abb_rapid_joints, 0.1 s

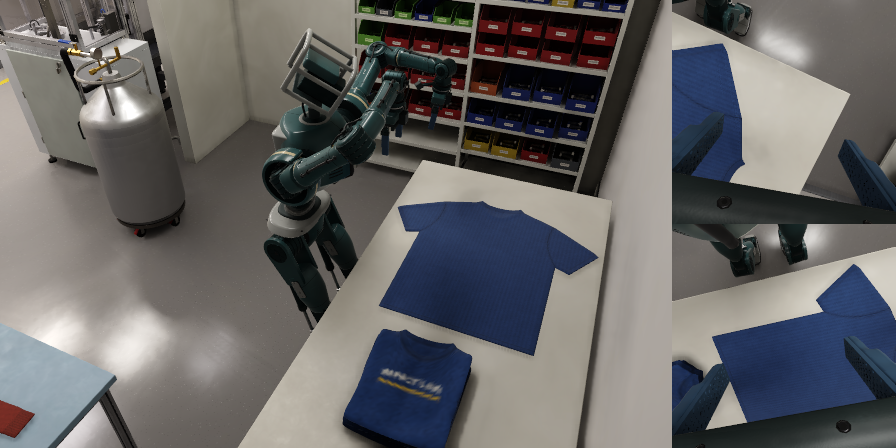R joints 129 9 -81 97 130 -98 94, 286 40 1245, 0 0 -100, 0 100 0, 110. L joints 12 111 -2 110 114 -101 29, 304 448 1133, -15 3 -99, -18 98 6, 110. Torso joints 429. Base. Camera 802 -1417 2156, -35 70 -63, 90 43 -3
T_ROB_R: MoveAbsJ [128.6,8.7,-81.5,96.7,130.0,-97.7,93.8], vmax, fine, tool0;
T_ROB_R: g_MoveTo 110.0;
T_ROB_L: MoveAbsJ [11.9,111.3,-1.7,110.5,114.3,-101.5,29.1], vmax, fine, tool0;
T_ROB_L: g_MoveTo 110.0;
Set_torso [428.7];
Set_base [0.0,0.0,0.0];

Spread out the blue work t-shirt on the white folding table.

T_ROB_L: MoveAbsJ [12.8,101.4,-7.9,116.1,103.7,-101.1,34.8], vmax, fine, tool0;
